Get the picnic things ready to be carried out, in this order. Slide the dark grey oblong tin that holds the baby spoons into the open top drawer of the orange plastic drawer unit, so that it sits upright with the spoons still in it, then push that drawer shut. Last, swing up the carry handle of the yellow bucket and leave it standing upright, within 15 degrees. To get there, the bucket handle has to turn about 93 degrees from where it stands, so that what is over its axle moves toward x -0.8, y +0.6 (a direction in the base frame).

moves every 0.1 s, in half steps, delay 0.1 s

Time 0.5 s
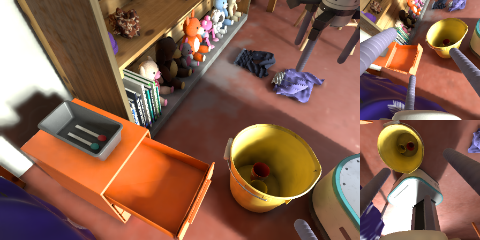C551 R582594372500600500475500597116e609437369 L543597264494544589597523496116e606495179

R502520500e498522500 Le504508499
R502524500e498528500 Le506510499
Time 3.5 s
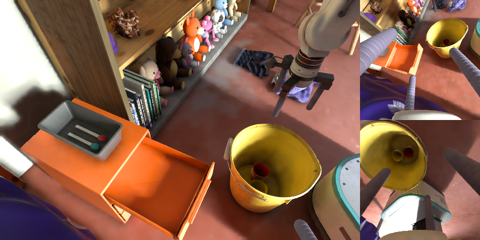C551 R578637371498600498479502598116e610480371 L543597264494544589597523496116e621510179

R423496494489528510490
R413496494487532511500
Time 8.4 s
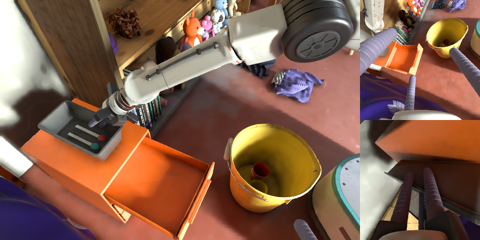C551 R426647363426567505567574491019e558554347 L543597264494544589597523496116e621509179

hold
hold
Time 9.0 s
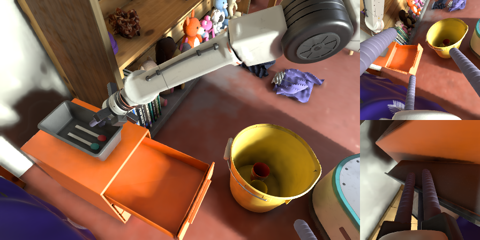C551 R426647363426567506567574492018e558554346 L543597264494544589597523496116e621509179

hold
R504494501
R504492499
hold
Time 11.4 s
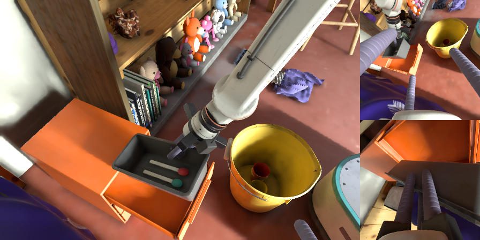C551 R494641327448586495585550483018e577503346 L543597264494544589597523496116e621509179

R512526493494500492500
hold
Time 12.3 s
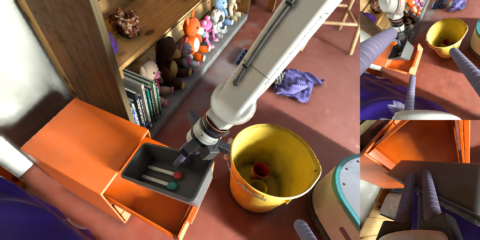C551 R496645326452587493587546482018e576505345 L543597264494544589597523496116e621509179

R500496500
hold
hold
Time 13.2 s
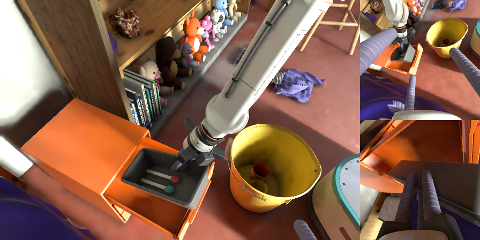C551 R492656328451587493586547482018e569515351 L543597264494544589597523496116e621509179

R472520514504500511500e480540514
R478522513506500516500e482544524
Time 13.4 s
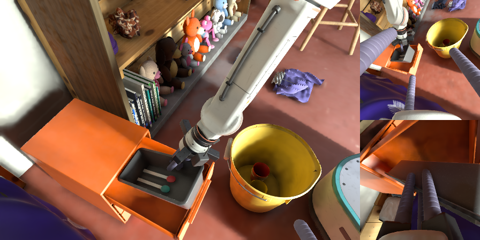C551 R489658329449586494585549482018e568517352 L543597264494544589597523496116e621509179

R481522510509500521500e481550537
R483522510509500523500e482552533
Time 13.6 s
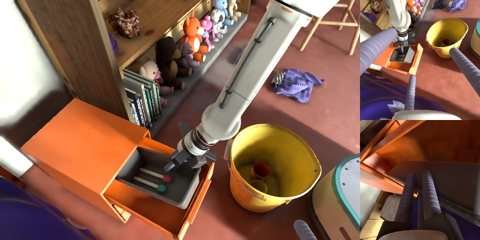C551 R486662330442581498581557484018e565524356 L543597264494544589597523496116e621509179

R481522510509500523500e483552521
R479520511509500521500e484552508
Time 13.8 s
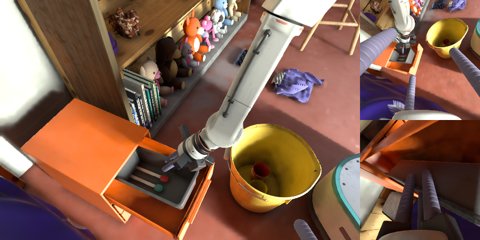C551 R484665332435576501575564487018e564529358 L543597264494544589597523496116e621509179

R479518511510500519500e485548501
R481516510508498516500
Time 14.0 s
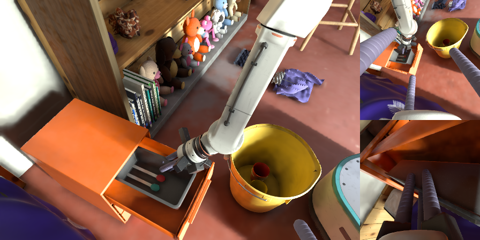C551 R481667333430571504571570489018e562534358 L543597264494544589597523496116e621509179

R486514509505500512500
R490514506502500507516
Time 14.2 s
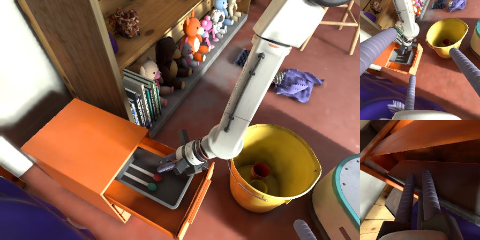C551 R480670334427568506568573491018e561538357 L543597264494544589597523496116e621509179

R494506501
R500500500
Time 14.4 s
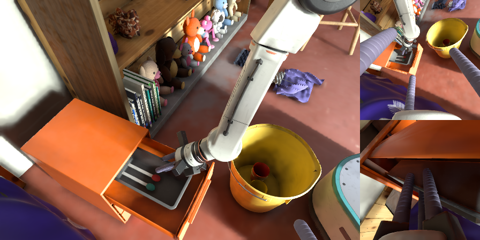C551 R479671334426567506567574492035e561539357 L543597264494544589597523496116e621509179

hold
hold
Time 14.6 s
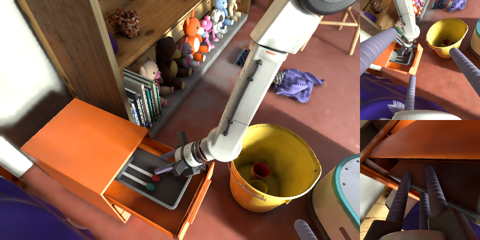C551 R479671334426567506567574492035e561540357 L543597264494544589597523496116e621509179

hold
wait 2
R512482503
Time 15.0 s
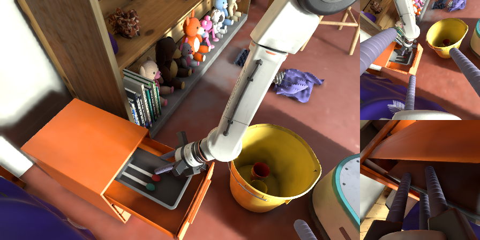C551 R479671334426567506567574492035e561540357 L543597264494544589597523496116e621509179

R523460506
R537436509
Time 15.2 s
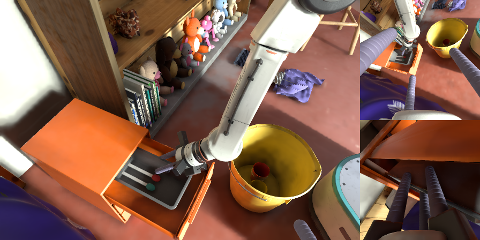C551 R480670334426567506567574492035e561538358 L543597264494544589597523496116e621509179

R550424508500500500494
R561432484
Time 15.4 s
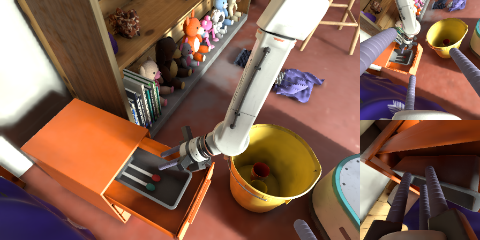C551 R485661336426567506567574492035e565527362 L543597264494544589597523495116e621509179

R568452455500502498485
R569474434503502495500
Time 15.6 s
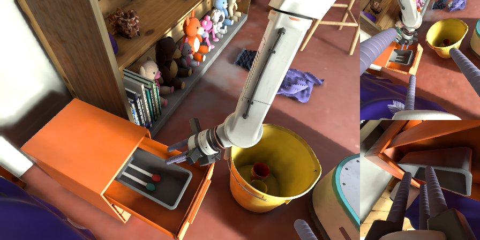C551 R492654333426567505567574491023e567521359 L543597264494544589597523495116e621510179

R570486422503502495491e504474423
R571490416501502496500e504480423
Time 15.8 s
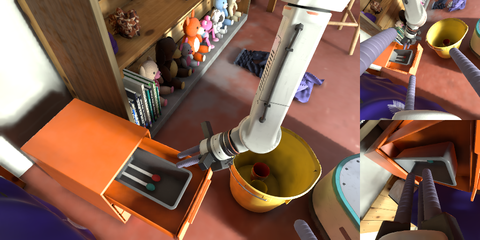C551 R500652325427569507568573492014e568517352 L543597264494544589597523495116e621509179

R570492416501502496496
R567500419501502494500
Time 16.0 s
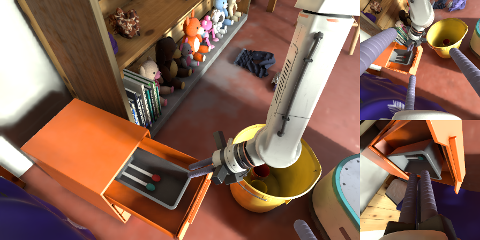C551 R508651316428569507569572491009e569515344 L543597264494544589597523495116e621509179

R563514425501502494491
R543544449
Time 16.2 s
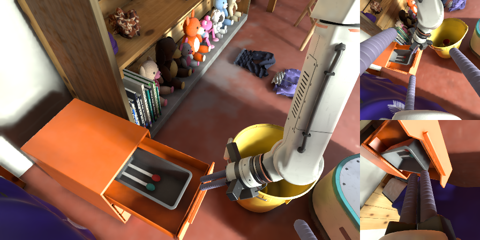C551 R515652307430571508570571491009e569516336 L543597264494544589597523495116e621509179

R523572473
R507586489
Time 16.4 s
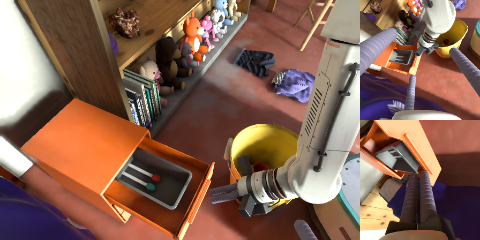C551 R519658302431572509571570491008e567523331 L543597264494544589597523496116e621509179

R496584499
R486570509e480566491
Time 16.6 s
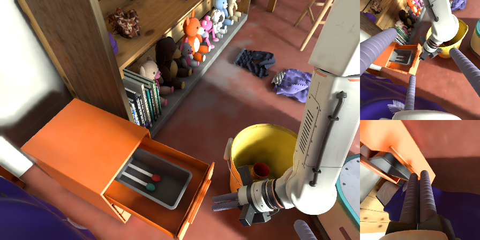C551 R520668302431572509571570491008e564532329 L543597264494544589597523496116e621509179

R473550516e485550503
R466526521e490528514
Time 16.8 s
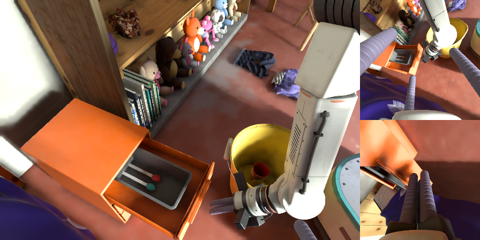C551 R517675303431571509571570491008e562537329 L543597264494544589597523496116e621509179

R459510523
R446500528
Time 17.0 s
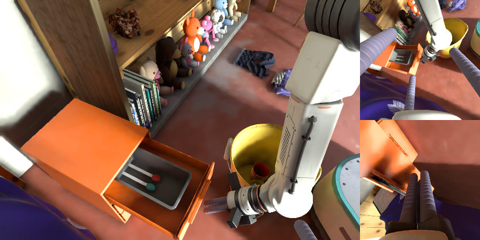C551 R514677304431571509571570491008e562538330 L543597264494544589597523496116e621509179

R431498537
R417496546
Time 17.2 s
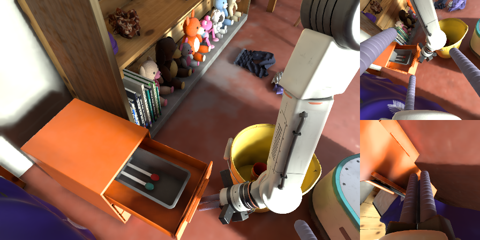C551 R509678307431572508571570491008e561539333 L543597264494544589597523496116e621509179

R412496549
R410496550
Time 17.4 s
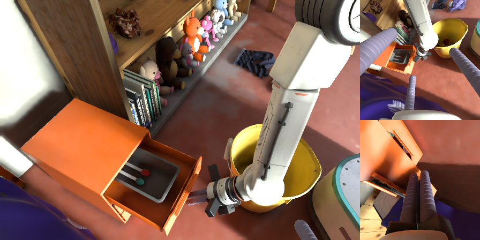C551 R498678312431572508572569491008e560541339 L543597264494544589597523496116e621509179

R410494548
R412494549
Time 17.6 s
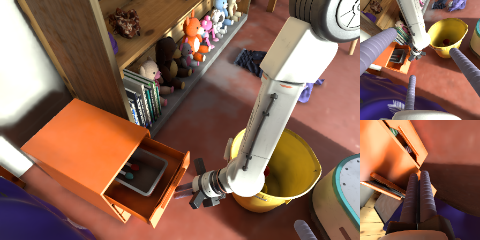C551 R490678316431572508572569491008e560542341 L543597264494544589597523496116e621509179

R415494547
R426494542
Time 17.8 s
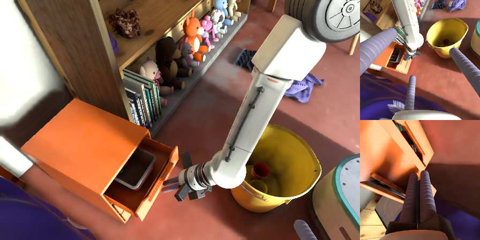C551 R478678322431572508572569491008e559546345 L543597264494544589597523496116e621509179

R441494533
R455494526
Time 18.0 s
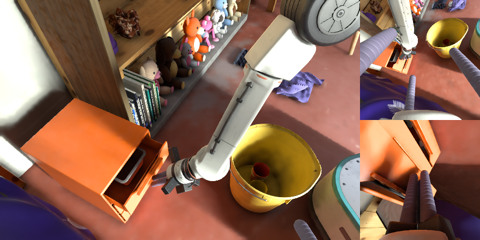C551 R472678325431572508572569491008e559547346 L543597264494544589597523496116e621509179

R464494522
R471494518
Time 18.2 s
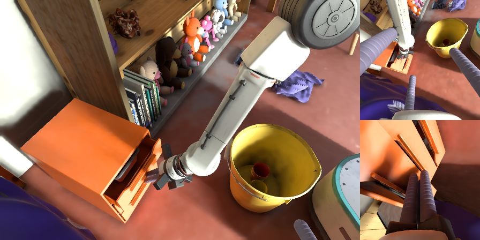C551 R467678329431572508572569491008e558549347 L543597264494544589597523496116e621509179

R476494513
R484494508
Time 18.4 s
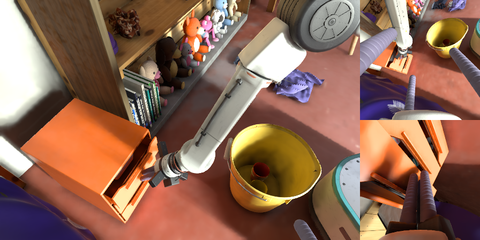C551 R464678330431572508571569491008e558551347 L543597264494544589597523496116e621509179

R488494507
R490494506
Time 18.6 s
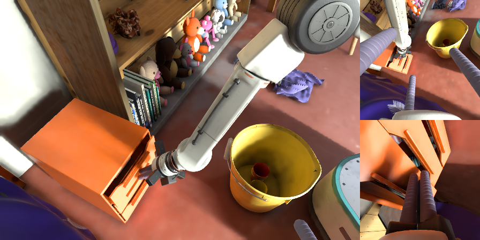C551 R462678331431572508571569491008e558551347 L543597264494544589597523496116e621509179

R490494508
R490494506
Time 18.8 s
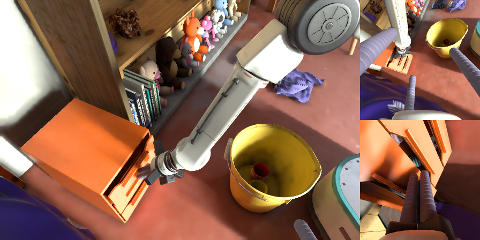C551 R462678331431572508571569491008e558551347 L543597264494544589597523496116e621509179

R490494506
R490494506
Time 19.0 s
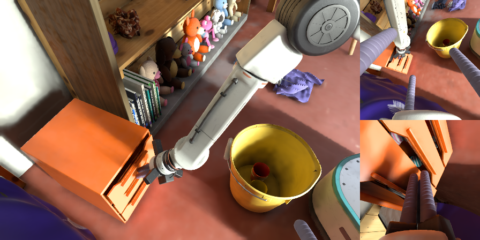C551 R461678332431572508571569491008e558552347 L543597264494544589597523496116e621509179

R492494506
hold
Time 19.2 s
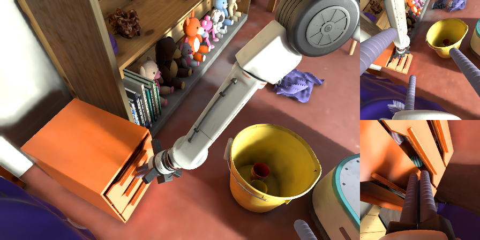C551 R460678332431572508571569491008e558552347 L543597264494544589597523496116e621509179

hold
R498494501
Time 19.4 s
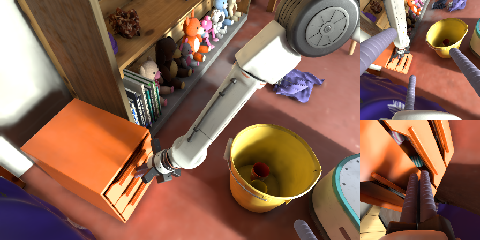C551 R459678332431572508571570491008e558552347 L543597264494544589597523496116e621509179

hold
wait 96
R518490492
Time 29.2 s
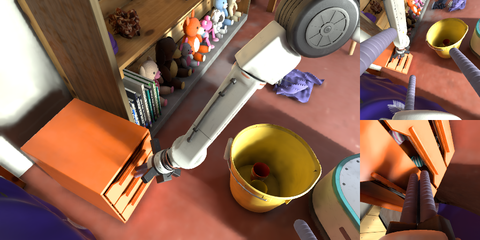C551 R459678332431572508571570491008e558552347 L543597264494544589597523496116e621509179

R538482480
R555462470500500500500
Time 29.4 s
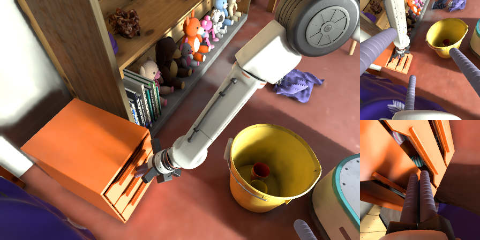C551 R462677331431571509571570491008e558549348 L543597264494544589597523495116e621509179

R563440468e513424491
R562424474497494495500e519412505
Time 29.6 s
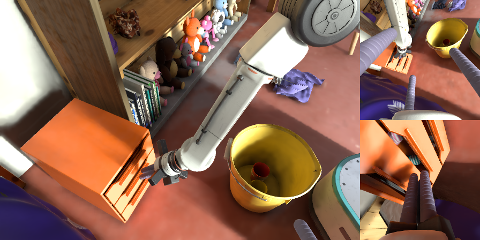C551 R468672328430571508571570491008e560541347 L543597264494544589597523495116e621509179

R553424484494486490500
R537448501489480487500
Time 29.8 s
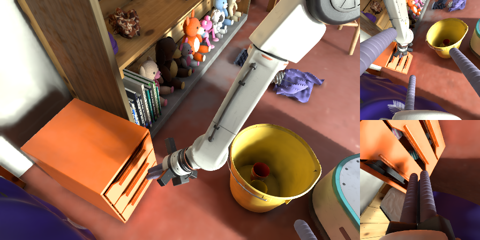C551 R475664325432573505572569493008e562531351 L543597264494544589597523495116e621510179

R523472514485474484500
R518486521486468482500
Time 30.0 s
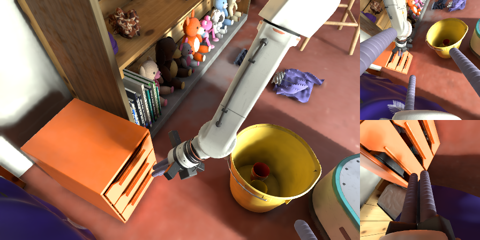C551 R478659326435576496576564496008e565527360 L543597264494544589597523495116e621510179

R516488520486468482500
R519488523484470482500
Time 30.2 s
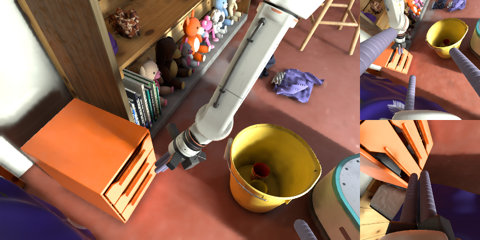C551 R480658328442580485581559502008e567526368 L543597264494544589597523496116e621510179

R527490523483470484500
R531492524483470484500
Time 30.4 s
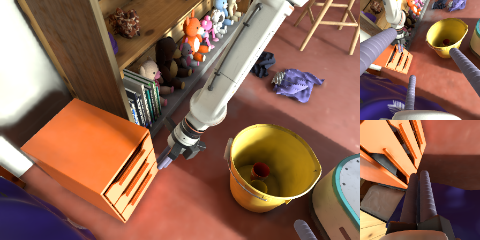C551 R481657330448582476583555507008e568526372 L543597264494544589597523496116e621510179

R537494525481470483500
R545496527481470483500
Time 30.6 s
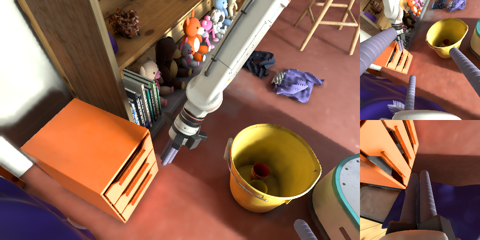C551 R486656333459583463586549515008e571528382 L543597264494544589597523496116e621510179

R551498529481470485500
R557500528481472485500
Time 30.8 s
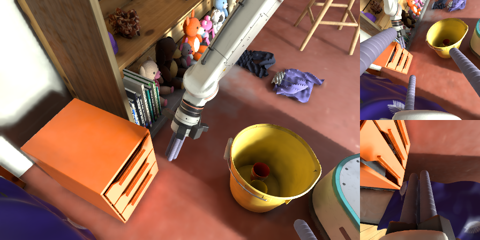C551 R491656336468582453587545521008e574530389 L543597264494544589597523496116e621510179

R561500529481472485510
R563500529481470485500
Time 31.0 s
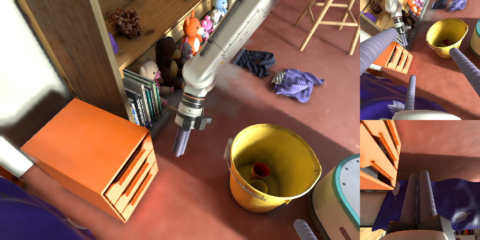C551 R497657340478580444586542527008e576533394 L543597264494544589597523496116e621510179

R563500529483468486519
R563500529484468488500
